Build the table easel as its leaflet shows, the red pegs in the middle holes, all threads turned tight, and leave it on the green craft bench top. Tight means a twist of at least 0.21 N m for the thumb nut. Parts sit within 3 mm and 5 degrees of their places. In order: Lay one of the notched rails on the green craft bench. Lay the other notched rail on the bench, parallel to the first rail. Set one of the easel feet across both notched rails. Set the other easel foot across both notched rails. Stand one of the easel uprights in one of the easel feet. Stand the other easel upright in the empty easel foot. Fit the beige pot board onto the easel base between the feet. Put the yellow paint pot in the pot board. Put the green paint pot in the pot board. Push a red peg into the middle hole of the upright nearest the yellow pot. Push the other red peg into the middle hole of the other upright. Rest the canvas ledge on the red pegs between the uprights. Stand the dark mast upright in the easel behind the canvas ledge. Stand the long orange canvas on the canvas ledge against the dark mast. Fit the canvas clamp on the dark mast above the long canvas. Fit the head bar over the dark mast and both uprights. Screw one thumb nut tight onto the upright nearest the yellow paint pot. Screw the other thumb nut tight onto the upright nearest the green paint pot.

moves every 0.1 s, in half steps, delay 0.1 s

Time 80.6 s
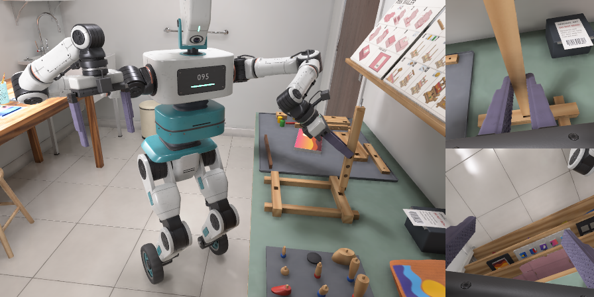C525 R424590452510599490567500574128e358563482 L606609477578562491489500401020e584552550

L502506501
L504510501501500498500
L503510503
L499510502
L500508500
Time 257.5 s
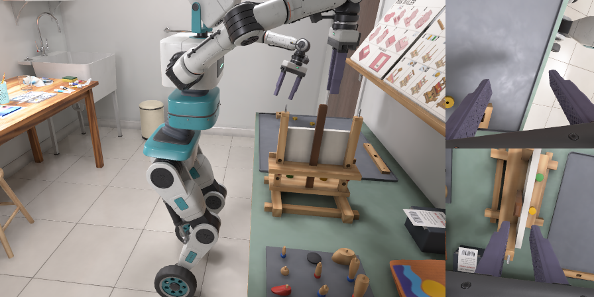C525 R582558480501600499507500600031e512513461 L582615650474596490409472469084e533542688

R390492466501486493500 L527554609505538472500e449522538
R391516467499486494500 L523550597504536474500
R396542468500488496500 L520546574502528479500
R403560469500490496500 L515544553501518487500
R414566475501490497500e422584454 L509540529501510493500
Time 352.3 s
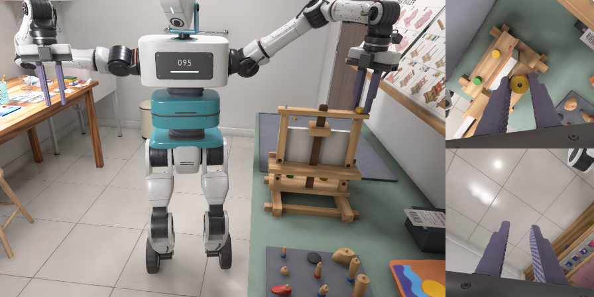C525 R375576482505599487593500536031e329549539 L607572477500600500553500415027e584508548

L500502502500614502500e521524502
L500502500500614502500
L500502500500616502500
L500502500500616500500
L500502500500614500500
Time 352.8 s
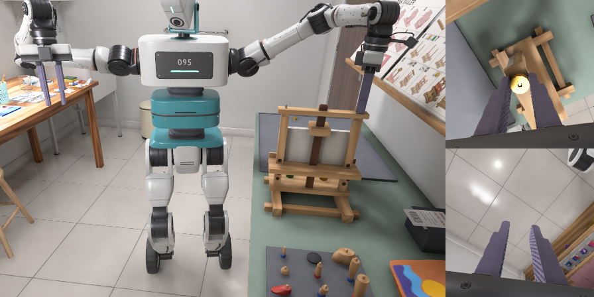C525 R375576483505599487593500536031e329549539 L607572477500600500449500414027e589513549

L500502500500614500500
L500502500500614502500e510520500
L500502500500614502500
L500502500500614502500
L500502500500616502500
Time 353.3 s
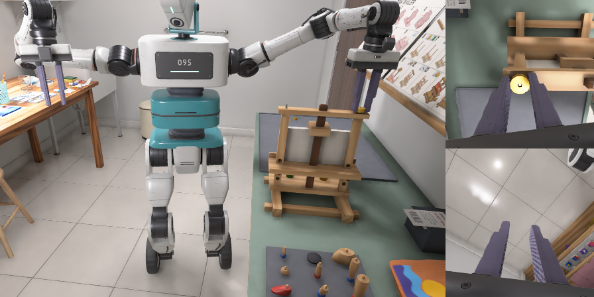C525 R375576483505599487593500536031e329549539 L607572477500600501401500516027e591518549

L500502500500616502500
L500502500498612502500
L500500502498594502500e510516498
L500500502500574500500
L500500500500544500500
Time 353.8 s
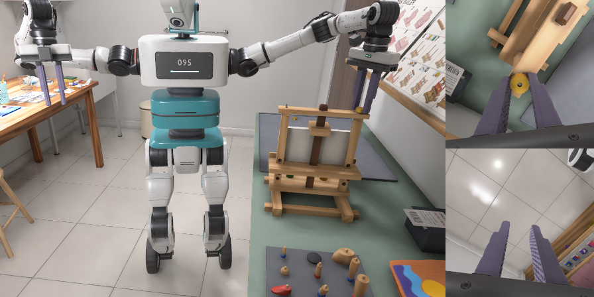C525 R375576483505599487593500536031e329549539 L607572477499600500449499586027e593520549

hold
hold
L500500500500526500500
L500500500500550500500
L498500500500558500500
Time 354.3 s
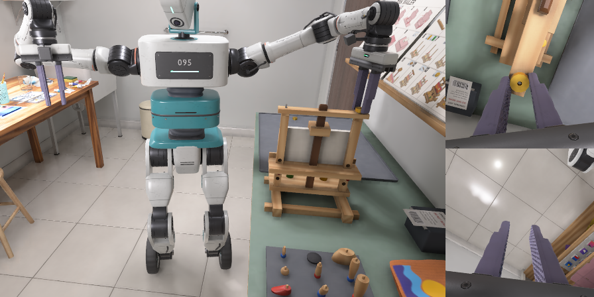C525 R375576483505599487593500536031e329549539 L607572477500600500472500596028e593521549

L498502500500554500500
L500502500500534500500
hold
hold
L500500500502502500515
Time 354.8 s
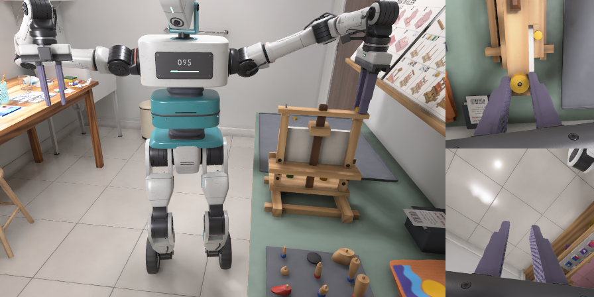C525 R375576483505599487593500536031e329549539 L607572477500600500502500600027e594522549

hold
hold
hold
L500500500500502500500
L500500500
L500498500
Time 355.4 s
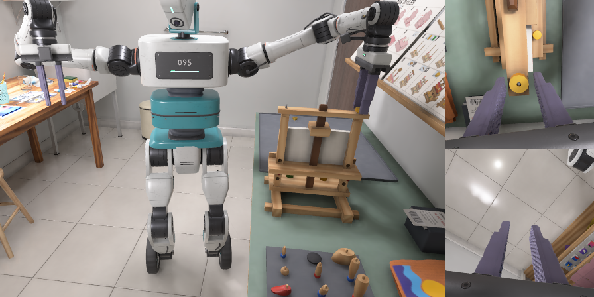C525 R375576483505599487593500536031e329549539 L607572477500600501503499600042e593521549

L500484500
L500468500
L500452502500496500500
L500446508500492500500
L500456520500478500500
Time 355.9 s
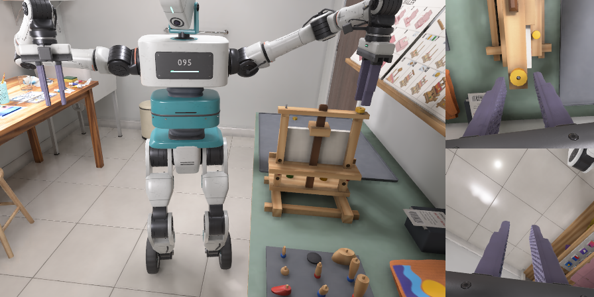C525 R375576482505599487593500536031e329549539 L607563478500600500500500600042e591517548

L501476535500460500500e496478531
L501490545500450500500e497478547
L499496549500444500500e498484553
L500500551500442500500e500492553
L500500551500440500500e498490551
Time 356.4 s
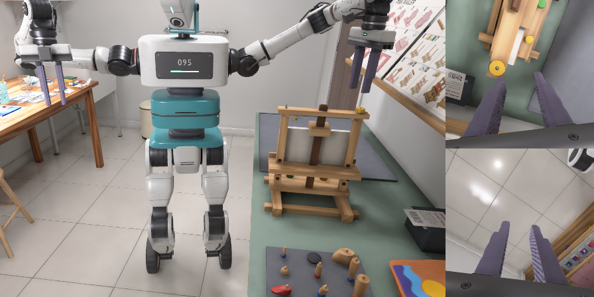C525 R375576483505599487593500536031e329549539 L607559488500600500460500592042e590513557

L500500551500440500500e496490552
L500500551500442500500e489484549
L501500547502446502500e488486545
L500500543502450502500e494496540
L501502536500458500500e496500533
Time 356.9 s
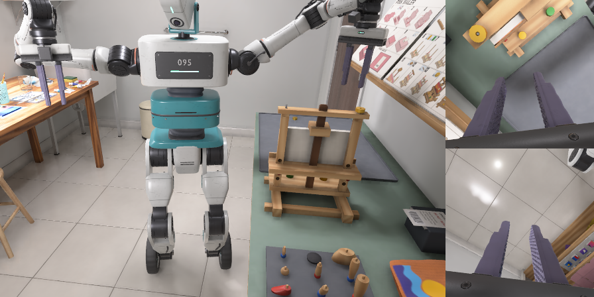C525 R375576483505599487593500536031e329549539 L607559502500600500418500557042e589511571

L499500529500466500500
L500498520502476500500
L499500515502484500500
L500500508500492500500
hold
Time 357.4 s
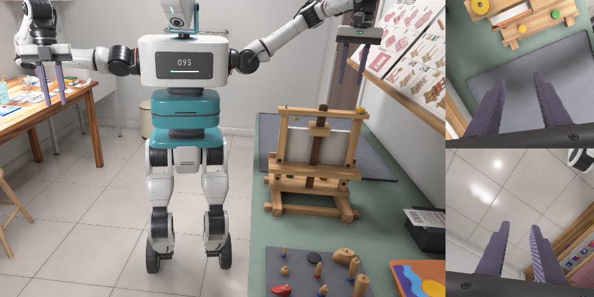C525 R375576482505599487593500536031e329549539 L607560508500600500406500534042e588511578

hold
hold
B500500495
B500500482
L500500498 B500500464
